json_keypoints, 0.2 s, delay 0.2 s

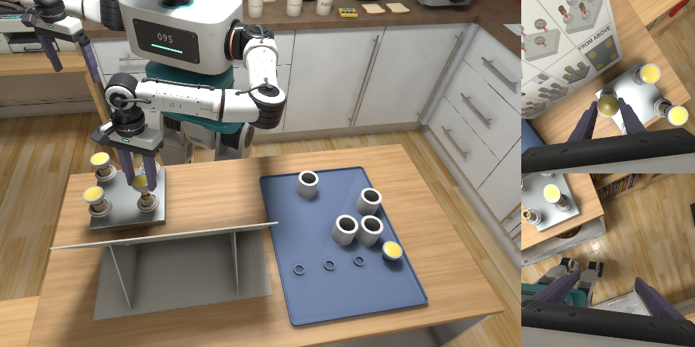R 259 -259 232, 0 0 -100, 0 -100 0, 128. L 500 107 148, 12 1 -99, 7 -100 0, 48. Base. Camera 928 560 837, -63 -20 -75, -35 93 5
{"right": {"points": [259.4, -259.3, 352.2, 259.3, -185.2, 232.2, 259.4, -333.2, 232.1]}, "left": {"points": [485.4, 105.5, 267.1, 502.0, 72.9, 147.9, 497.1, 140.6, 148.0]}, "base": [0.0, 0.0, 0.000]}

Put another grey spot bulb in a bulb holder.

{"left": {"points": [485.7, 106.7, 259.2, 502.1, 78.4, 140.0, 497.8, 137.3, 140.0]}}
